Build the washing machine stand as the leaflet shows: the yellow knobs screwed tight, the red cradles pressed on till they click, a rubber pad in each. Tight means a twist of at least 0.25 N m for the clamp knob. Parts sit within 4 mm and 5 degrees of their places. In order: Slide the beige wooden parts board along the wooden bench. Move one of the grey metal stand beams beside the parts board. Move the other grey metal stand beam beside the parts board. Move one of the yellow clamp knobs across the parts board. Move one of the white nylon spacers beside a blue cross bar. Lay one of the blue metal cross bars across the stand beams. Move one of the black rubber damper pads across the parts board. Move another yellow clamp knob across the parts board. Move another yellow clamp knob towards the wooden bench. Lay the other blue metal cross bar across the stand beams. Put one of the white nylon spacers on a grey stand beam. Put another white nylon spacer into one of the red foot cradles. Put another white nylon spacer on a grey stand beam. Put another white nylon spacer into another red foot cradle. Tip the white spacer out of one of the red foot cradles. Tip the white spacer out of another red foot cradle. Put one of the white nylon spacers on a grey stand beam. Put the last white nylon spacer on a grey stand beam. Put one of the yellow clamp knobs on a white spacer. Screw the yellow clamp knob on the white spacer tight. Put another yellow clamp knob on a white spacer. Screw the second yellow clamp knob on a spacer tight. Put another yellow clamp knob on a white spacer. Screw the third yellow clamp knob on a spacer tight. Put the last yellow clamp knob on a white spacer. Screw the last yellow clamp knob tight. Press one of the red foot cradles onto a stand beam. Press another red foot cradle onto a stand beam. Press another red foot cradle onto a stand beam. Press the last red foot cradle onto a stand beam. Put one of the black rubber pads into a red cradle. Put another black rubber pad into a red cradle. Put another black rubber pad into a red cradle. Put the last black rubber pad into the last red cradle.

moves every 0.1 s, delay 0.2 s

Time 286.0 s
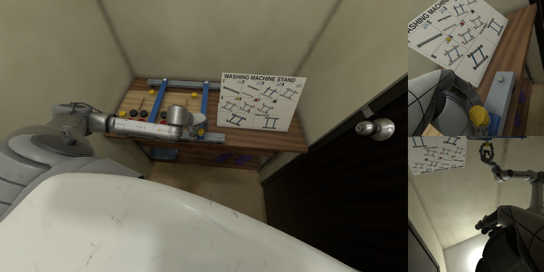C558 R571632213550418528441491580104t509490633i525612635m507613635r489613631e533604137 L497660356499600500421499438030t515473634i526427636m507426635r489457571e393596325

L501499499499545499500t504462485i498519494r500500497
L501498499499537499500t504463485m500517494r500500497
L500498500499531500500t503465486i498518494m500515494r500500497
L500499501500529501500t503468488i497516495m500514495r500499497e534464525
L500499500500534501500t502471490i497515495m500513495r500499497e522498512
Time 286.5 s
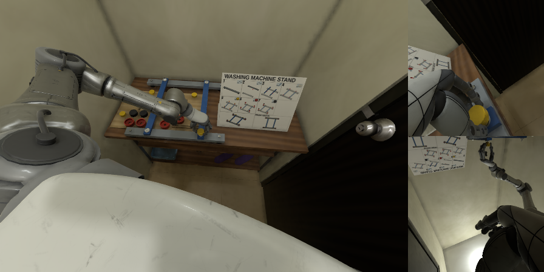C558 R571632212550418528441491580104t509490633i525612635m507613635r489613631e533604137 L497660356500600500401500514028t515472634i526428635m506428635r490457566e400564344

L501499499499541501500t502474492i498515496m500512496r500499497
L501499499498546500500t501475492i498515496
L501499499499552500500t501476492i498514496m500512496r500499498
L501499498499557501500t501476492e545513514
L502499498499559501500t501476492r499498499
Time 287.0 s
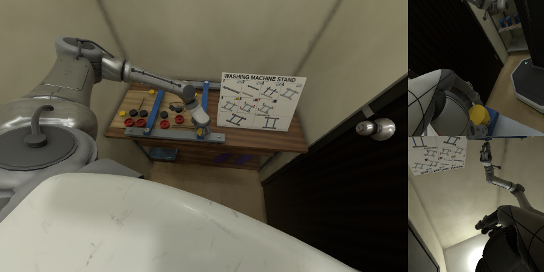C558 R571632212550418528441491580104t509490633i525612635m507613635r489613631e533604137 L497659356500600501432500573028t515471634i526427635m506427635r489455561e413560352

L501499498500559502500t501473491i498515496m500513495e550505512
L501499498500559501500t502472491
L501499498500559501500t502471490e547498508
L500499498500558501500t501471490
L501498498501559502500t501472491e537492504
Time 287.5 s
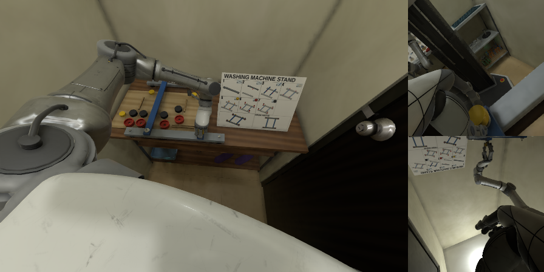C558 R571632212550418528441491580104t509490633i525612635m507613635r489613631e532604137 L497660356501600500528500596028t515472634i526428635m506427635r489453560e434565357

L500498498501559502500t501472491e531490503
L500499498501559501500t501473491
L500499498501559501500t501473492m500512496e517489502
L499499498500552501500t501473492i498514496
L499498498500531501500t501474492
